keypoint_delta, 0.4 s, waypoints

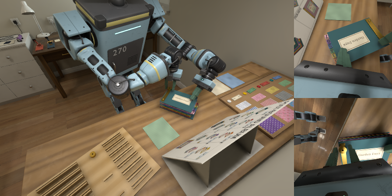R 119 525 640, 0 100 -1, 92 0 -38, 32. L 236 533 557, -55 72 -43, -46 17 87, 0. Base. Camera 600, -2 69 73, 100 3 0

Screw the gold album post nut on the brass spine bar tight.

R499500497498500453501501551 L499503499501502501501502501 B500500500
